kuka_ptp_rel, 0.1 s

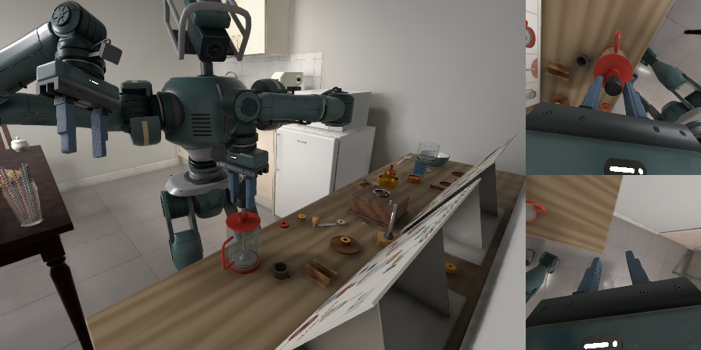R joints 122 78 -83 129 -86 105 5, 366 -334 333, 44 -14 -89, 61 -68 41, 42. L joints 93 5 -85 92 -86 95 19, 391 -65 180, -1 -1 -100, -93 -36 2, 36. Torso joints 364. Base. Camera 864 -291 446, -80 47 -37, 51 86 0

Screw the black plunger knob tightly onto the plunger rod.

L: PTP_REL {A1 0.08, A2 0.12, A3 -0.04, A4 0.20, A5 0.08, A6 -0.10, A7 4.07}
